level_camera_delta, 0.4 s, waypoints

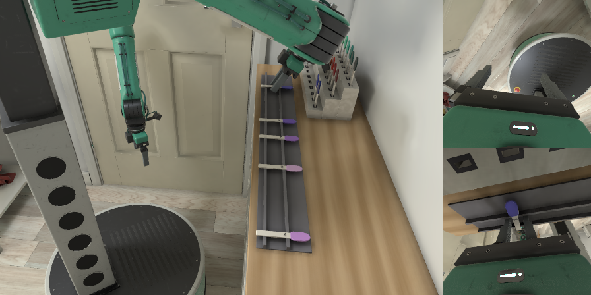R 180 551 1028, -47 88 6, -11 1 -99, 27. L -308 886 1077, 0 100 0, 47 0 -88, 110. Camera 1412, 1 62 78, 100 -1 0

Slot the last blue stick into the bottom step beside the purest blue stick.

R501500500500500500481 L500500500500500500500
